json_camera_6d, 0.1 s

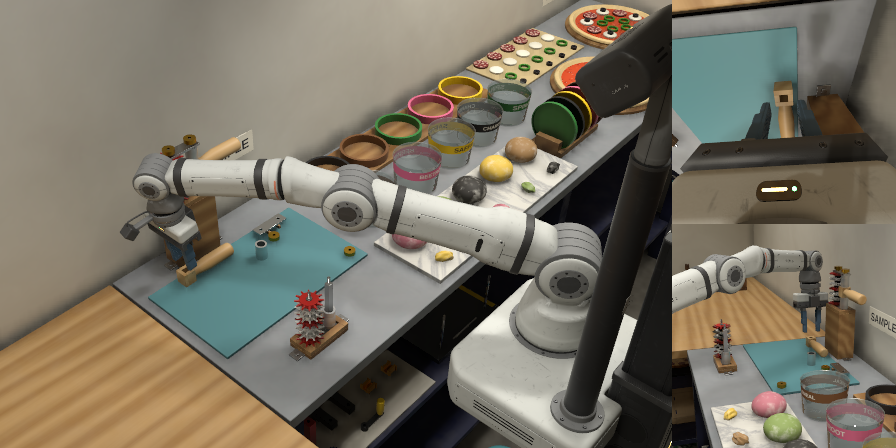R -312 71 1695, 11 71 70, -74 -41 53, 36. Base. Camera 1190, 0 -78 -63
{"arm": {"position": [-0.312, 0.071, 1.695], "rotation": [-0.662, 0.574, -0.481, -0.742, -0.412, 0.529], "gripper": 0.036}, "base": [0.000, 0.000, 0.000]}

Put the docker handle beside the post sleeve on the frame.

{"arm": {"position": [-0.312, 0.071, 1.695], "rotation": [-0.662, 0.574, -0.482, -0.742, -0.413, 0.528], "gripper": 0.036}, "base": [0.000, 0.000, 0.000]}
